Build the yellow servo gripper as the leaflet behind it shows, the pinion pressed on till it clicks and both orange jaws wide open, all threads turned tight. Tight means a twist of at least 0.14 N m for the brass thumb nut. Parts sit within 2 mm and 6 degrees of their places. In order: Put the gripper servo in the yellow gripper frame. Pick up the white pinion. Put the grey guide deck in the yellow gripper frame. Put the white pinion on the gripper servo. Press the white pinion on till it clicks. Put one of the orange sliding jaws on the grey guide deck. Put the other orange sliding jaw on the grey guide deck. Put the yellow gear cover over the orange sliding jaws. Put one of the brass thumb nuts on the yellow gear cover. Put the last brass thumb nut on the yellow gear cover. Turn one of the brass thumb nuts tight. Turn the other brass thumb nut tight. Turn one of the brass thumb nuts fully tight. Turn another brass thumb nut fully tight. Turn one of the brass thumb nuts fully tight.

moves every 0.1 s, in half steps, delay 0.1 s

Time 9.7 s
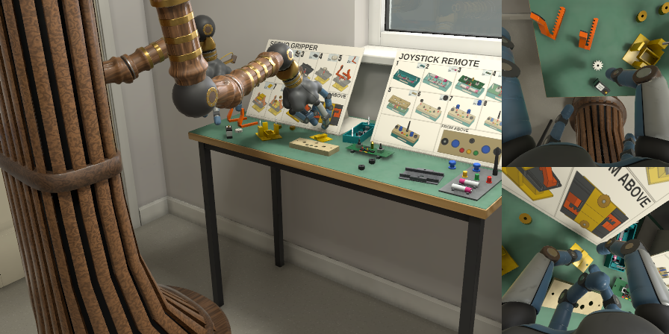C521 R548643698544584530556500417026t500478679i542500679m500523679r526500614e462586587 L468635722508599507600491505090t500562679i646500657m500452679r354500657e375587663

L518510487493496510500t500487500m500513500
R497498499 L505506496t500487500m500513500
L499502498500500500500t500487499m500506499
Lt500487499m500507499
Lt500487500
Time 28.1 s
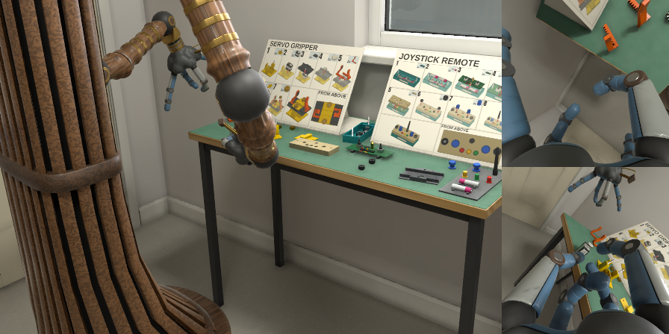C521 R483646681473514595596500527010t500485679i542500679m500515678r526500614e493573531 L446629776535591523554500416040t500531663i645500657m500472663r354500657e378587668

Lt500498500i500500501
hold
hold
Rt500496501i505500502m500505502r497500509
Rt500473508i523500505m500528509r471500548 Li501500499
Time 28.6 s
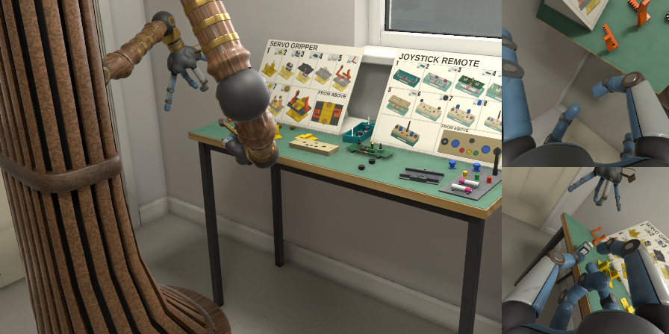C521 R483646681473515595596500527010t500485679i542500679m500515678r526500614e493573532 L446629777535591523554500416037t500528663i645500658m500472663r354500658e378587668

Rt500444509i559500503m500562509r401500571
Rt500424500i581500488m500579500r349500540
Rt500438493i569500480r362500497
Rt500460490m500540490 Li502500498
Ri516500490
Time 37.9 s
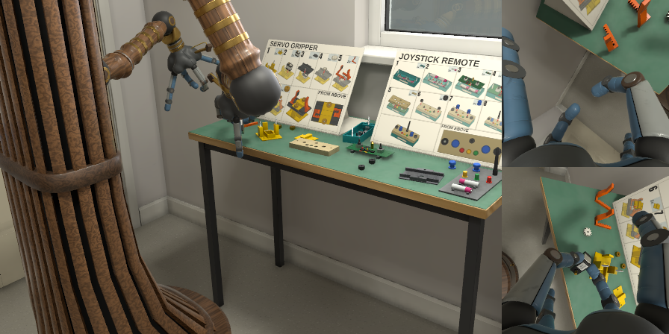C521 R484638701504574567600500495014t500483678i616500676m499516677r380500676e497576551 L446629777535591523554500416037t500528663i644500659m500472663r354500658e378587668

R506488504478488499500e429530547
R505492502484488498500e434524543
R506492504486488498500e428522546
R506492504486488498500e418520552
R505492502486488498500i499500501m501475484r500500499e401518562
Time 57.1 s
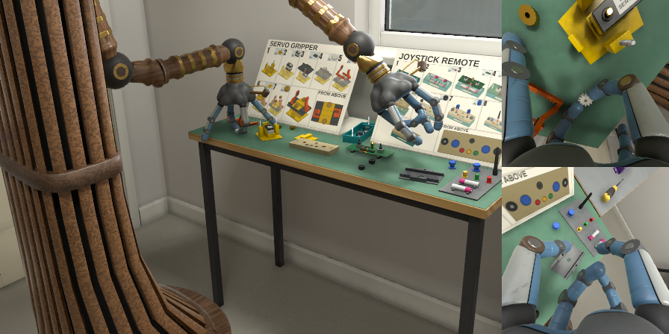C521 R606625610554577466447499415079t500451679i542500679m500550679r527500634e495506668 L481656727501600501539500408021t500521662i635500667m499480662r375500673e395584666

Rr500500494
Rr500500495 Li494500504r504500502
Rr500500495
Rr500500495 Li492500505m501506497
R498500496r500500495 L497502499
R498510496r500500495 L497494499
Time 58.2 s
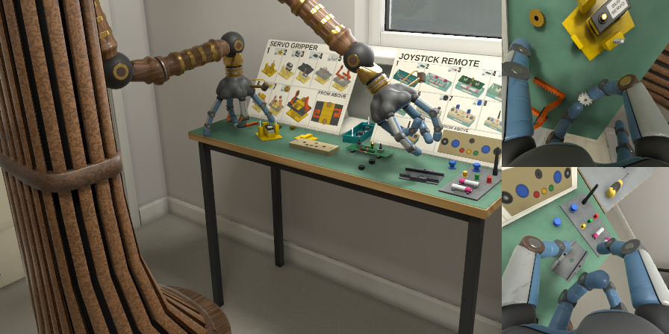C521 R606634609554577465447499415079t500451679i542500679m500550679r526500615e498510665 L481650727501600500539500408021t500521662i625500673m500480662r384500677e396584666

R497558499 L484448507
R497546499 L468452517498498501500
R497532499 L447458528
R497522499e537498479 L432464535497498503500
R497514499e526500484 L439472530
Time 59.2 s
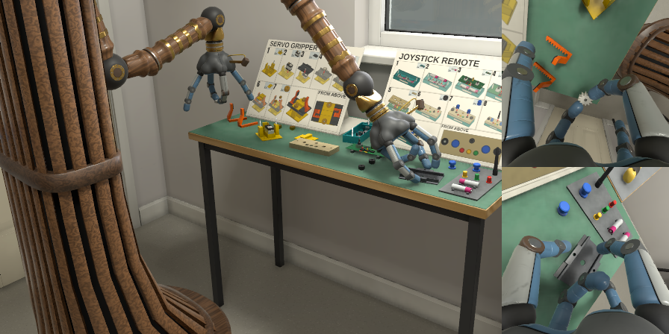C521 R606652609554577466447500415079t500451679i542500679m500550679r526500614e510514657 L465631736499600499540499409021t500521662i621500675m500480662r384500677e391585667

hold
hold
R495498498
hold
hold
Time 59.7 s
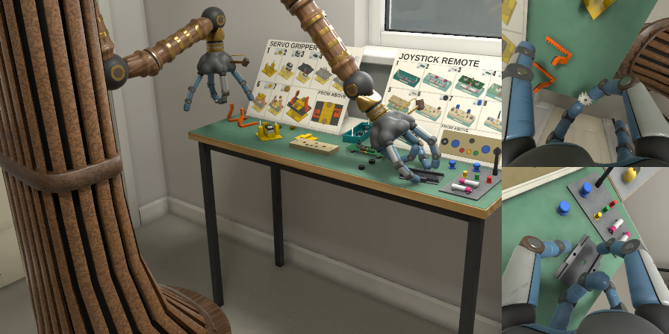C521 R606652610554577466447500415079t500451679i542500679m500550679r526500614e510514657 L465632736499600499540499409021t500521662i621500675m500480662r384500677e391585667

hold
Rt500510500m500491500
hold
Rm500492500
Rm500495500
Rt500504499m501492499
Rt500506498m501490498
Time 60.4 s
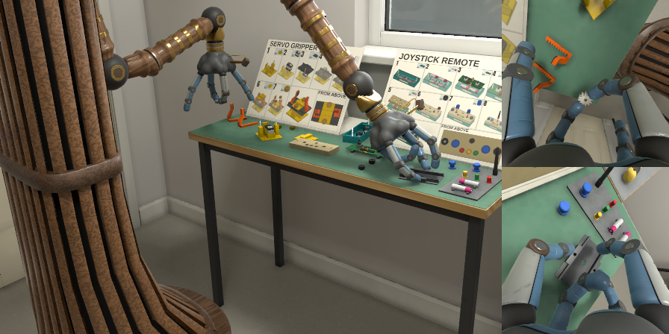C521 R606652610554577466447500415065t500459679i542500679m500543679r526500614e510514657 L465632736499600499540499409021t500521662i621500675m500480662r384500677e391585667

Rt500507498m501488498
Rt500509497m501487497
Rt500510496m500486495
Rt500511495m499487495
hold
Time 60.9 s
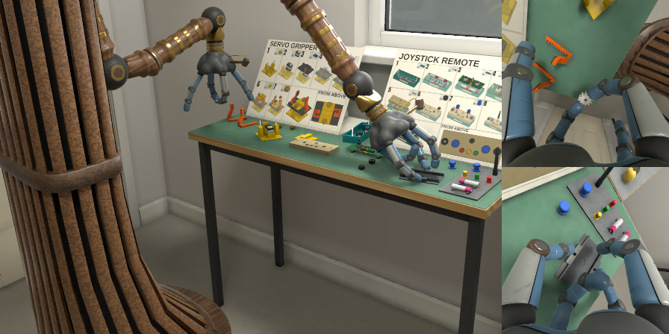C521 R606652610554577466447500415062t500459679i542500679m501541680r526500614e510514657 L465632736499600499540499409021t500521662i621500675m500480662r384500677e391585667

hold
R497490497
R495480498
R487470501500496500500
R485458505500492500500t500490504m499507501
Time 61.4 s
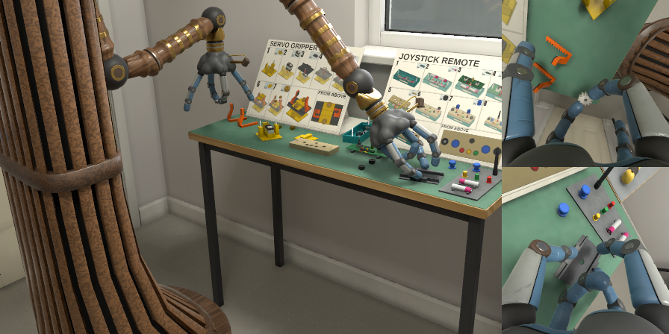C521 R606650610554577466447500415050t500466676i542500679m500536678r526500614e508514658 L465632736499600499540499409021t500521662i621500675m500480662r384500677e391585667

R474452516499486498500t500485506m500511502e388548529
R467452524499480498500t500485506e391542521
R464454527500478500500t500499501m500502501e405530514
R465458529500478500500t500506498m500496500e422516511
R480478518499486498500t500507497m500495499e461504507
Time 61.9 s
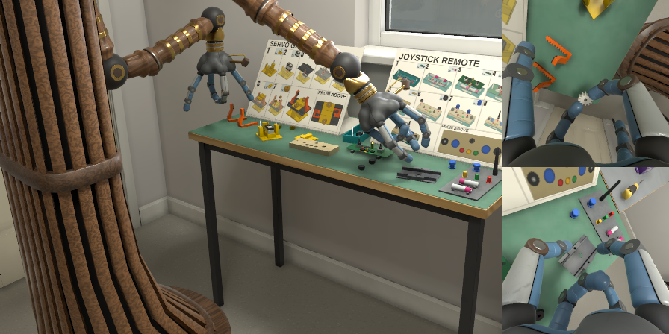C521 R599637616559577474460500408073t500452682i542500679m500545680r526500614e477525666 L465632736499600499540499409021t500521662i621500675m500480662r384500677e391585667

Rt500504498e496498502
R501502497500500500500
hold
hold
Rt500491500m500509500
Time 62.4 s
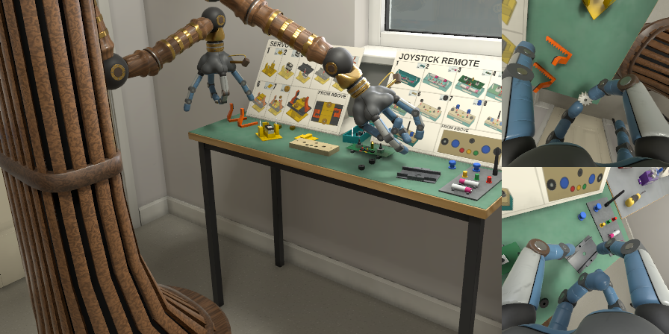C521 R597635619561576478466500406061t500460679i542500679m500540679r526500614e472526667 L465632736499600499540499409021t500521662i621500675m500480662r384500677e391585667

hold
Rm500508500
hold
Rt500499500
hold
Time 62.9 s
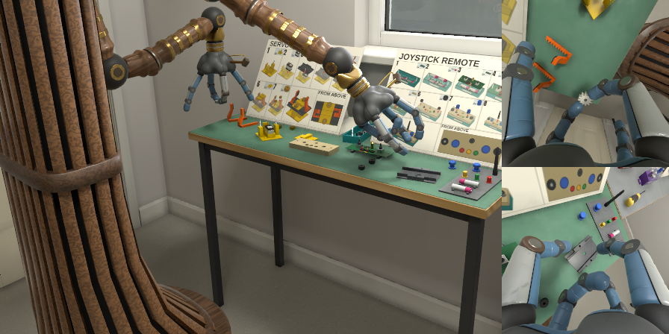C521 R597635619561576478466500406080t500450679i542500679m500550679r526500614e472526667 L465632736499600499540499409021t500521662i621500675m500480662r384500677e391585667

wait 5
R502500499
hold
hold
hold
Re498506496
Re487524491
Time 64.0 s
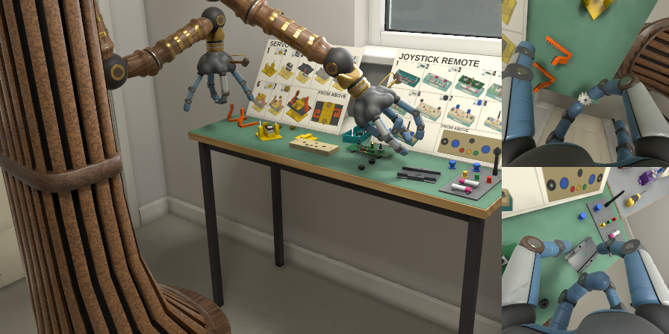C521 R597635619561576478466500406080t500450679i542500679m500550679r526500614e472526667 L465632736499600499540499409021t500521662i621500675m500480662r384500677e391585667

Re477536484
Re474540481
Re474542477
Re472546473
Re473548470
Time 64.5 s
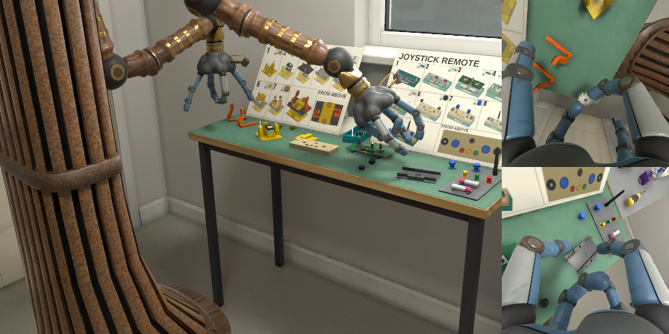C521 R597635619560576478466500406080t500450679i542500679m500550679r526500614e465536662 L465632736499600499540499409021t500521662i621500675m500480662r384500677e391585667

Re476548467
Re476548462
Re477550460
Re480552456
Re483550453
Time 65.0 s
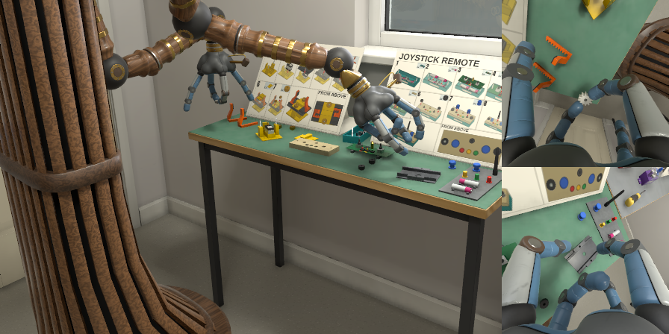C521 R597635619560576478466500406080t500450679i542500679m500550679r526500614e457549653 L465632736499600499540499409021t500521662i621500675m500480662r384500677e391585667

Re486548449
Re489548446
Re492548444
Re494546443
Re498534457
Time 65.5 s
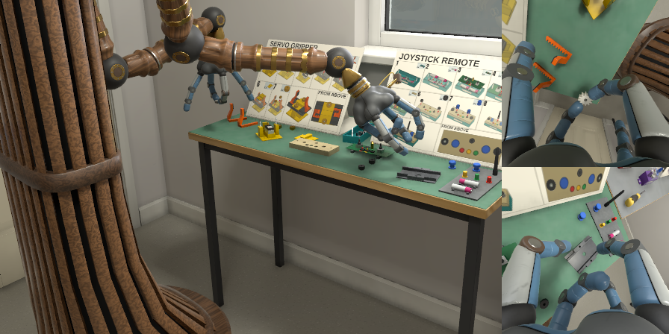C521 R597635619561576477465500406080t500450679i542500679m500550679r526500614e452563639 L465632736499600499540499409021t500521662i621500675m500480662r384500677e391585667

R499498498
hold
hold
R504506494500504500500
R512514488500508500500
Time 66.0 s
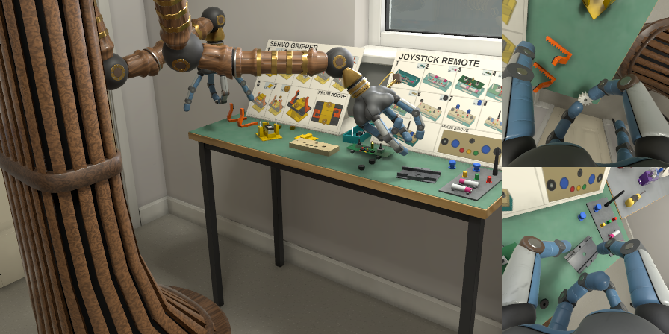C521 R597635619560576478465500406080t500450679i542500679m500550679r526500614e451567633 L465632736499600499540499409021t500521662i621500675m500480662r384500677e391585667

R520524480502512499500
R525532473502516499500
R526536475502516499500
R522538481500514500500
R511536486500510500500
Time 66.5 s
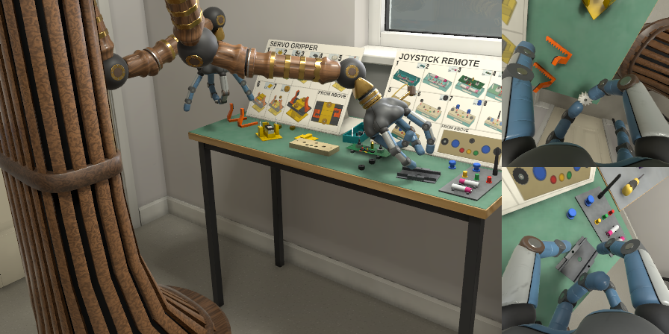C521 R604644613557577470453500412080t500450679i542500679m500550679r526500614e461565635 L465632736499600499540499409021t500521662i621500675m500480662r384500677e391585667

R504532494
R498526496
R497518499
R497510499
R498506501
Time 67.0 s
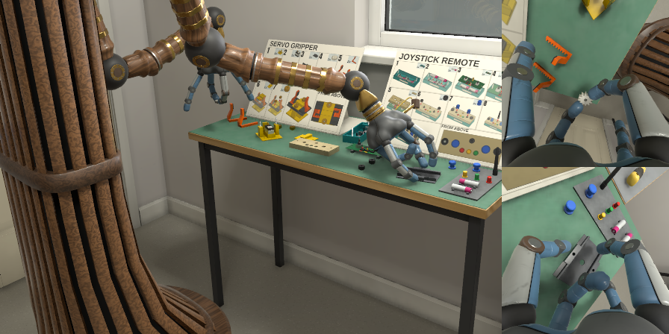C521 R605652611556577468450500413080t500450679i542500679m500550679r526500614e466566634 L465632736499600499540499409021t500521662i621500675m500480662r384500677e391585667

hold
hold
hold
Rt500515499m499491500
Rt500514500m499492501
Rt500515499
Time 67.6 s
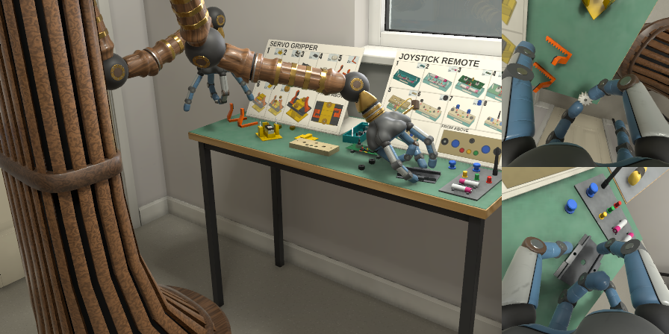C521 R605652612556577468450500413069t500458679i542500679m501547679r526500614e466566634 L465632736499600499540499409021t500521662i621500675m500480662r384500677e391585667

Rt500506500
Rt500503499
Rt500500497
Rt500498496
Rt500497496
hold
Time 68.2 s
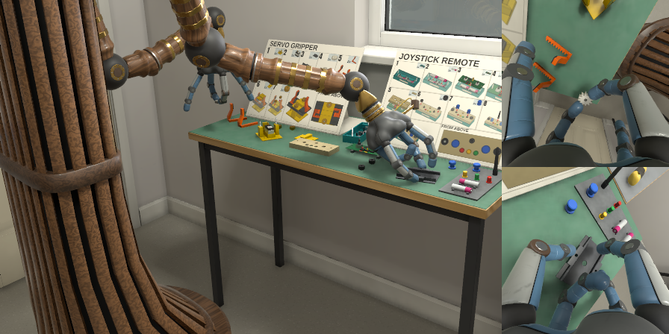C521 R605652612556577468450500413065t500461678i542500679m501546680r526500614e466566634 L465632736499600499540499409021t500521662i621500675m500480662r384500677e391585667

Rt500499500
R501500497502500499500t500501503
hold
Rt500502503
Rt500503502
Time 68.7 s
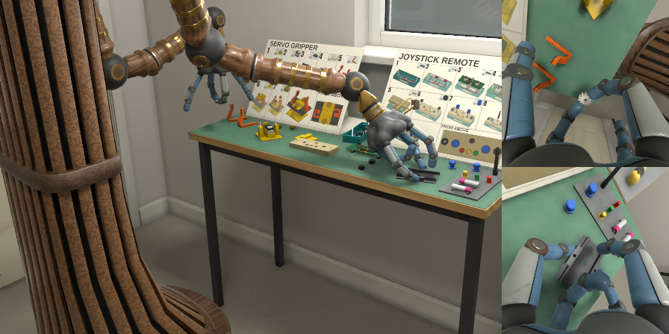C521 R605652611556577468450500413066t500459678i542500679m501545680r526500614e466566634 L465632736499600499540499409021t500521662i621500675m500480662r384500677e391585667

Rt500505501
Rt500505499
R499502498t500505497
Rt500504495
R499496498t500501495
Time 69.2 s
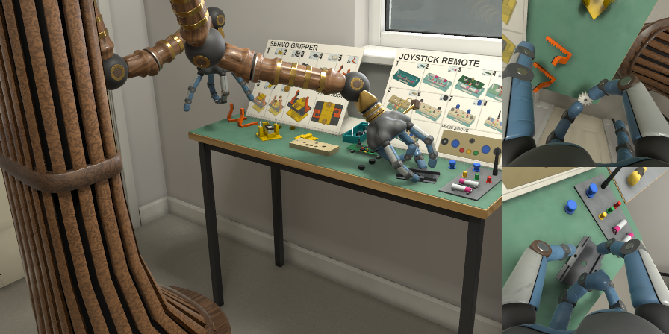C521 R605652612556577468450500413064t500462679i542500679m501545680r526500614e466566634 L465632736499600499540499409021t500521662i621500675m500480662r384500677e391585667

R499490498t500501495
R499482498t500500497
R499476498t500501500
R497478499t500502504
R497484499t500507504
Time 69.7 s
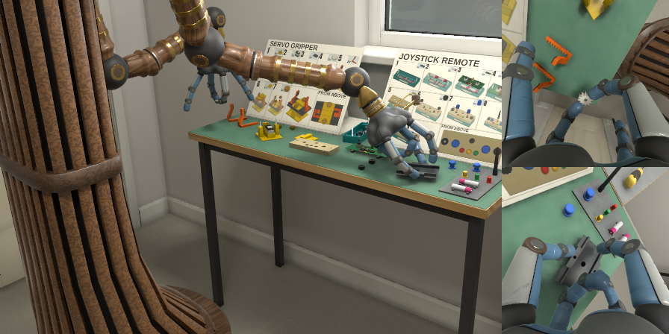C521 R605648611556577469450501413065t500460676i542500679m499545681r526500614e465565635 L465632736499600499540499409021t500521662i621500675m500480662r384500677e391585667

R499492498t500508504m500496500
R499496498
hold
hold
hold
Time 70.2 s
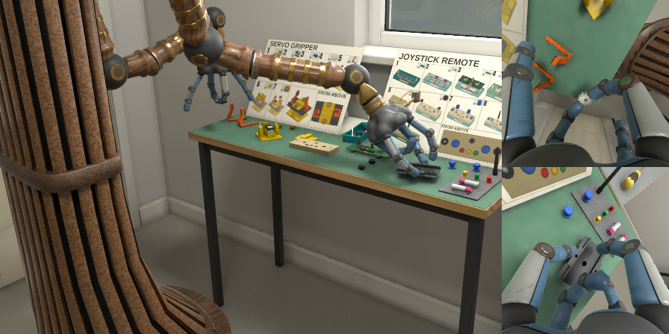C521 R605647612556577469450501413064t500464682i542500679m499548682r526500614e465565635 L465632736499600499540499409021t500521662i621500675m500480662r384500677e391585667

R496488502500498500500
R492478506500496500500
R476462520500486500500
R461448531500476500500
R450438540500468500500
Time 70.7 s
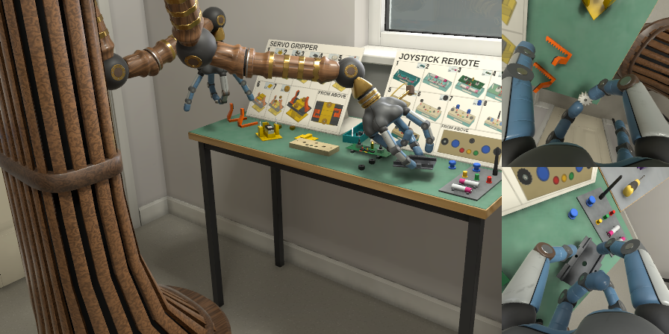C521 R601641615558577473458501409064t500464682i542500679m499548682r526500614e460566635 L465632736499600499540499409021t500521662i621500675m500480662r384500677e391585667

R445438547500464500500 Lt500495497m501506497
R440450551498460501500
R436462558499458503500
R433480561501456502500e438508469
R429494565501452502500e440508466
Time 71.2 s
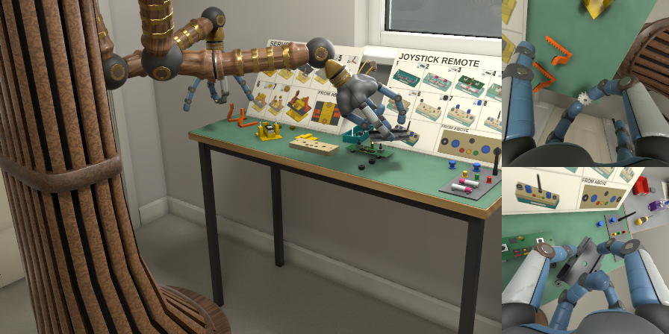C521 R585627631564577496494500400064t500464682i542500679m499548682r526500614e438571626 L465632736499600499540499409020t500520662i621500675m500480663r384500677e391585667

R427498566499450503500e447516447
R426500564499450503500e459520438
R427502566501450502500e463510457
R429502565501450502500e465492496
R427500566499450503500e467478524
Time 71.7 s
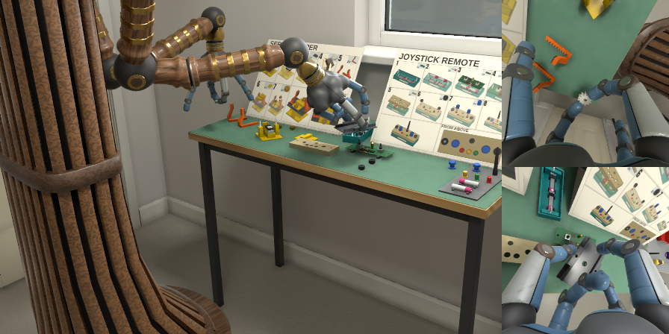C521 R565627651559577525540499409064t500464682i542500679m499548682r526500614e422574613 L465632736499600499540499409020t500520662i621500675m500480663r384500677e392585667

R426500569501450502500e471474533
R428500568501450502500e479482522 Lm500507495
R429500565501450502500e490488516
R429500567501448502500e495488518
R429502567501448502500e500494511
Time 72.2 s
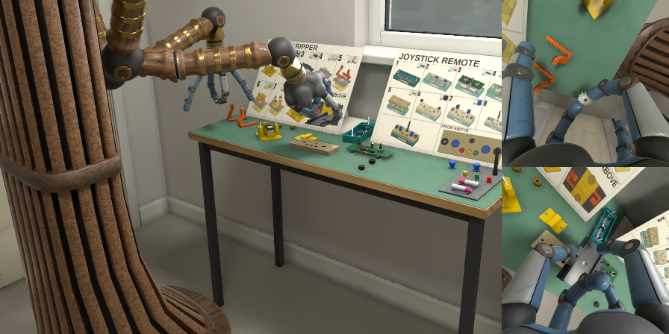C521 R545627671540577549578499438064t500464682i542500679m499548682r526500614e414568619 L465632736499600499540499409020t500520662i621500675m500480662r384500677e392585667

R428502568501450502500e510510489
R428500570499450503500e518522472
R430500569499450503500e528526470
R429504567501450502500
R429510567501450502500
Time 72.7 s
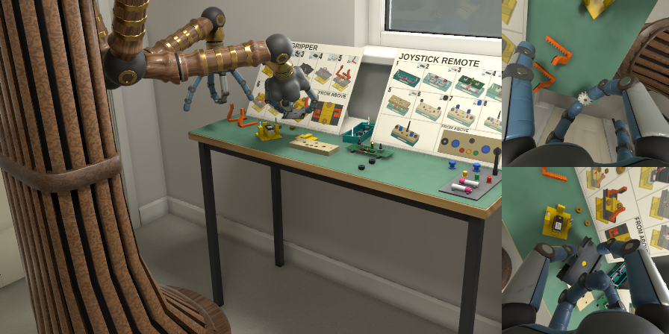C521 R524627692513578561598499481064t500464682i542500679m499548682r526500614e416571616 L465632736499600499540499409020t500520662i621500675m500480662r384500677e392585667

R433516565501450502500
R438522561501454502500
R444524552501460502500
R462520533503474501500
R482516515503488501500
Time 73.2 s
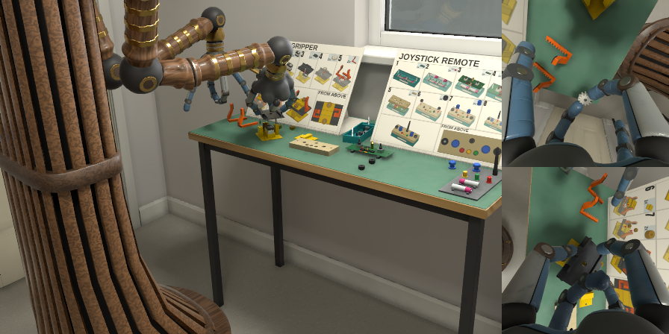C521 R507632709487578561597499522064t500464682i542500679m499548682r526500614e426576612 L465632736499600499540499409020t500520662i621500675m500480662r384500677e391585667

R493508503501494502500
R497502499500498500500
hold
hold
hold
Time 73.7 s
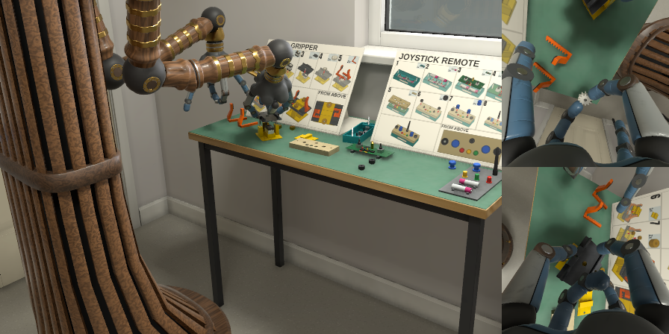C521 R505634710484578560597499526064t500464682i542500679m499548682r526500614e428576612 L465632736499600499540499409020t500520662i621500675m500480662r384500677e391585667

hold
R501502497
R501504497
R501506497
R499508498
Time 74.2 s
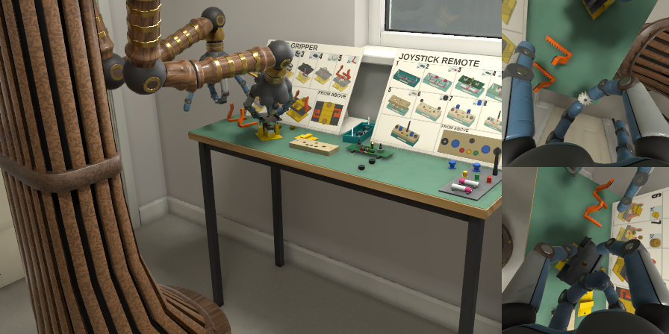C521 R505635710484578560597499526064t500464682i542500679m499548682r526500614e428576612 L465632736499600499540499409020t500520662i621500675m500480662r384500677e391585667

R499508498
R499506498
R500508496
R498508496
R499508498
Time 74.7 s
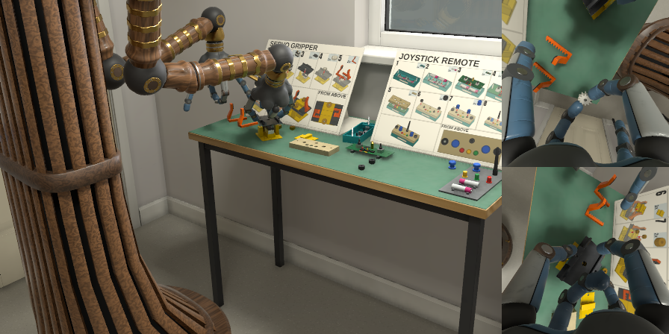C521 R506638710484578560597499526064t500464682i542500679m499548682r526500614e429576611 L465632736499600499540499409020t500520662i621500675m500480662r384500677e391585667

R499508498
R499508498
R499506498500500500500
R501506497
R501508497
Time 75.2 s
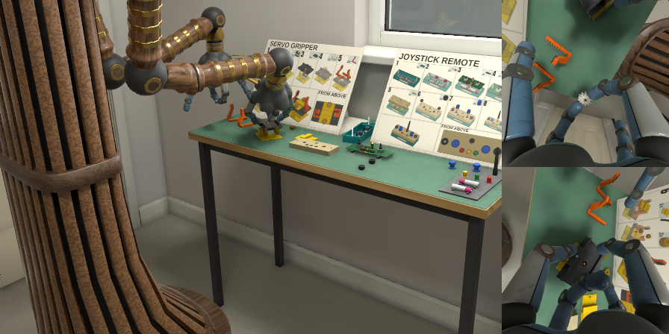C521 R505640710484578560597499526064t500464682i542500679m499548682r526500614e429577611 L465632736499600499540499409020t500520662i621500675m500480662r384500677e391585667

R498506496
R498502496
Lt500496498m499507496
hold
hold
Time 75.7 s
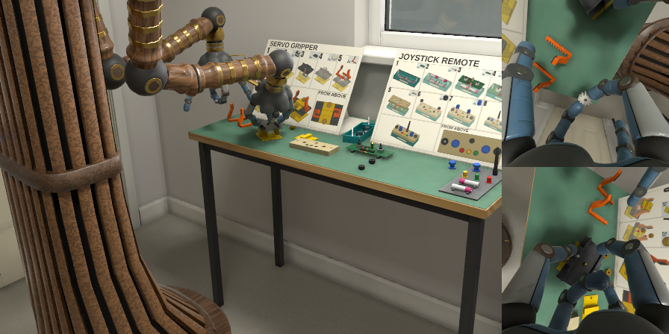C521 R505642710484578560597499526064t500464682i542500679m499547682r526500614e429577611 L465632736499600499540499409020t500520662i621500675m500480662r384500677e391585667

R498498496
R496498495
R492498493
R490498487
R486498484
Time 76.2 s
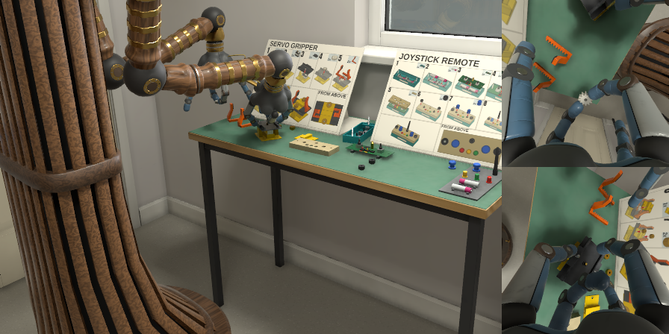C521 R504642709484578560597499526064t500464682i542500679m499548682r526500614e429577610 L465632736499600499540499409020t500520663i621500675m499480662r384500677e391585667

R484498485
R484498483
R485500482
R484498485e487496499
R484498485e480492509
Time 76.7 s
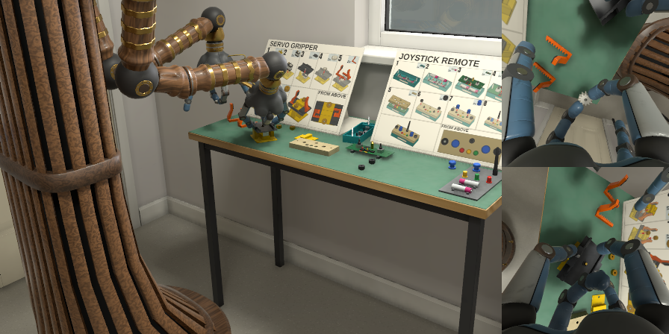C521 R500642705484578561597499526064t500464682i542500679m499548682r526500614e424577607 L465632736499600499540499409020t500520663i621500675m499480662r384500677e392585667

R484500485e478488514
R488498488498500501500e481488517
R491498491e487488519
R495500494e490490518
Re497494512
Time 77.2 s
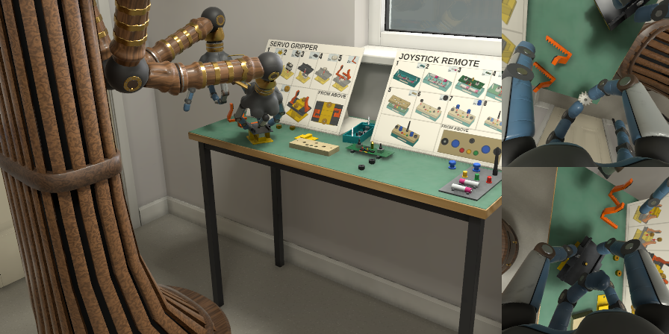C521 R497642702484578560597500526064t500464682i542500679m500548682r526500614e418574610 L465632736499600499540499409020t500520663i621500675m499480662r384500677e392585667

hold
hold
Rt500487499m500507500
Rt500491497m500510500
Rt500491497m500510500
Rt500493499m500505499
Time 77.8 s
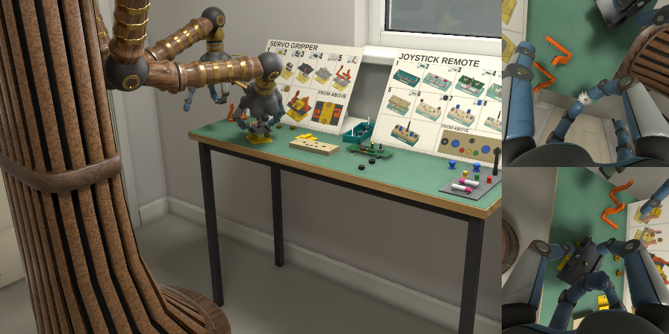C521 R497642702484578560597500526077t500456681i542500679m499552682r526500614e417573611 L465632736499600499540499409020t500520663i621500675m499480662r384500677e392585667

Rt500498500m500499498
Rt500501500m500498498 Lt500495497m501508496
Rt500503500m500498498
Rt500503500
hold
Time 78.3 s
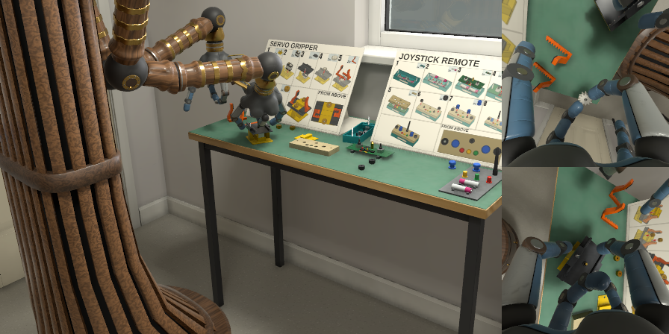C521 R497642702484578560597500526082t500453679i542500679m499555680r526500614e417573611 L465632736499600499540499409020t500520663i621500675m500480663r384500677e392585667

hold
R499490498e497494512
R501480497e491486524
R505466502500502500500e488478536
R514458511500506500500e493478538
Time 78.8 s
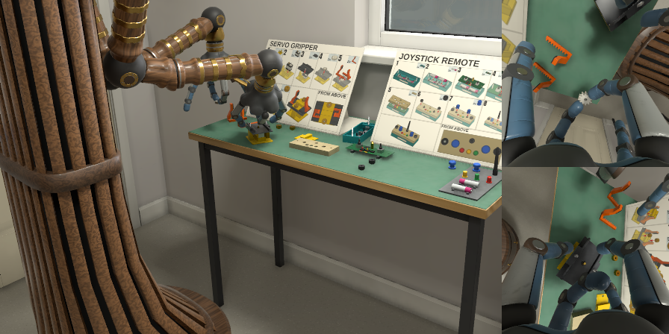C521 R497639702484578560597500526079t500455679i542500679m499554679r526500614e416572614 L465632736499600499540499409020t500520663i621500675m500480663r384500677e392585667

R529460524500514500500
R547468536500520500500
R556480547500526500500
R565492552502530499500e528484542
R564500554502530499500e533486538
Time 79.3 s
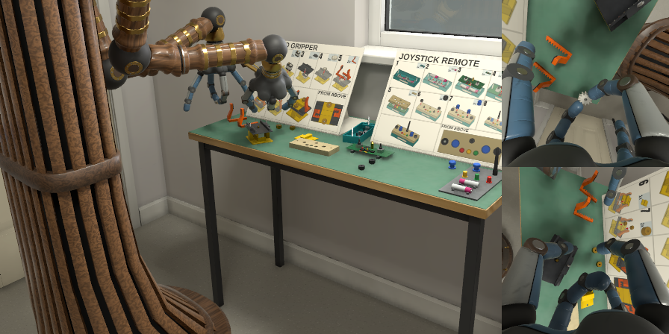C521 R509631712494579562600501508079t500455679i542500679m500554679r526500614e418566625 L465632736499600499540499409020t500520663i621500675m500480663r384500677e392585667

R563510551502528499500e530482541
R551528540502524499500
R538542531501520497500
R524540520501514497500
R513530509501508497500
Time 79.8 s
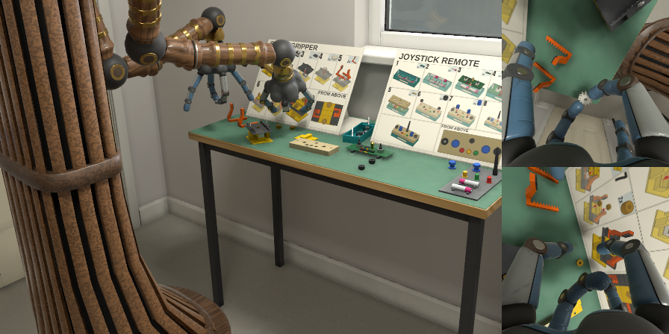C521 R524638725508579561599501487079t500455679i542500679m500555679r526500614e427562635 L465632736499600499540499409020t500520663i621500675m500480663r384500677e391585667

R505516502
R499504498
hold
hold
hold
